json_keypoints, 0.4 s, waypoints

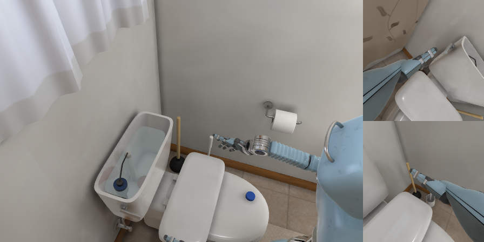R 480 -371 547, 43 54 -72, 36 -84 -42, 76, tips 103 106 57, 29 202 90, -1 195 116, -23 188 109, -46 164 94. L 524 38 602, 24 -95 -22, -69 -33 64, 75, tips 103 -106 57, 29 -202 90, 3 -194 118, -24 -188 111, -42 -163 96. Camera 447 372 1577, 20 -64 -74, -95 -32 1
{"right": {"points": [429.0, -435.7, 633.7, 463.3, -330.6, 567.0, 497.5, -410.5, 527.2], "thumb": [103.5, 106.3, 57.4], "index": [29.0, 202.0, 90.5], "middle": [-0.9, 194.8, 116.3], "ring": [-22.9, 188.4, 109.1], "little": [-46.1, 164.0, 94.1]}, "left": {"points": [494.5, 151.3, 627.6, 490.7, 22.3, 632.1, 556.8, 53.3, 571.0], "thumb": [103.5, -106.3, 57.4], "index": [29.3, -202.4, 90.3], "middle": [3.2, -193.6, 117.8], "ring": [-23.9, -187.7, 110.6], "little": [-42.3, -162.8, 95.9]}}

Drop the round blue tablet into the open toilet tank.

{"right": {"points": [267.0, -337.4, 628.7, 314.2, -267.6, 530.7, 341.8, -359.5, 525.6], "thumb": [102.9, 105.6, 57.6], "index": [29.0, 202.1, 90.6], "middle": [-1.0, 194.9, 116.7], "ring": [-22.5, 188.6, 108.9], "little": [-46.2, 164.1, 94.3]}, "left": {"points": [494.4, 151.3, 627.6, 490.5, 22.3, 632.3, 556.7, 53.4, 571.0], "thumb": [102.9, -105.6, 57.6], "index": [29.5, -202.1, 89.8], "middle": [3.0, -194.2, 117.7], "ring": [-24.0, -187.6, 110.7], "little": [-42.5, -163.9, 94.0]}}
